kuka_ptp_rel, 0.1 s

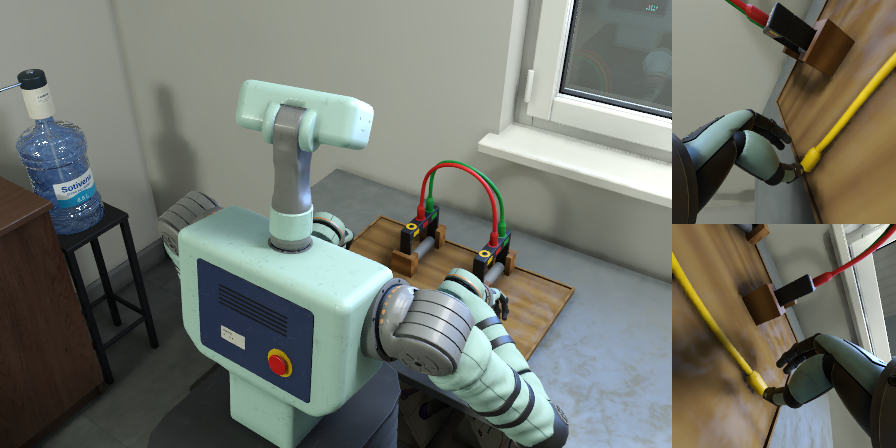R joints 28 35 -39 123 33 -112 78, 463 -187 59, 15 -31 -94, 99 9 13, 31, tips 13 17 105, 18 61 106, 3 62 105. L joints 24 34 -32 121 32 -116 79, 467 226 59, 10 32 -94, -99 -6 -13, 31, tips 12 -18 104, 18 -61 106, 3 -62 105. Torso joints 227. Base. Camera -595 -571 1092, 65 49 -58, 58 -81 -3

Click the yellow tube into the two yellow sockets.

R: PTP_REL {A1 -0.11, A2 0.45, A3 -1.28, A4 -1.22, A5 -1.47, A6 2.07, A7 0.39}
R: GRIP(31.1)
R: SET_thumb({thumb_x 0.2, thumb_y 1.4, thumb_z 0.2})
R: SET_index({index_x 0.0, index_y -1.4, index_z 0.0})
L: PTP_REL {A1 -0.15, A2 0.59, A3 -1.34, A4 -1.31, A5 -1.44, A6 2.25, A7 0.46}
L: GRIP(30.9)
L: SET_index({index_x 0.0, index_y 1.5, index_z 0.0})
L: SET_middle({middle_x 0.0, middle_y 1.0, middle_z 0.0})
